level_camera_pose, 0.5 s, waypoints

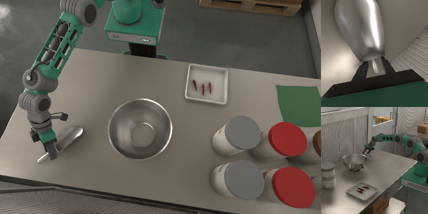R -465 810 122, -12 83 -54, 70 -31 -64, 46. Camera 836, 1 92 38, 100 -1 0
R384702281488583446570469436046

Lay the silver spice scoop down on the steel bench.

R385689286487584447570470436098
